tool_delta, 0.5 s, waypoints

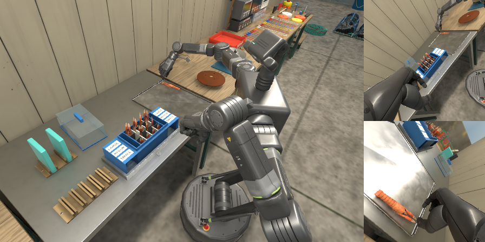R -61 826 1341, -23 97 12, -50 -1 -87, 16, tips 15 25 124, 15 68 126, 7 43 74, -10 40 66, -21 39 60. L 85 516 477, 0 100 0, 57 0 -82, 9, tips 15 -30 124, 16 -65 126, 6 -43 74, -10 -40 66, -21 -40 59. Base. Camera 1753, 5 68 73, 100 -7 0

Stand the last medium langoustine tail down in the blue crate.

R501488520500500499500t500500500i500500500m500500500l500500500 L500500500500500500501t500500500i501500500m500500500r500499499l500500499 B500500500
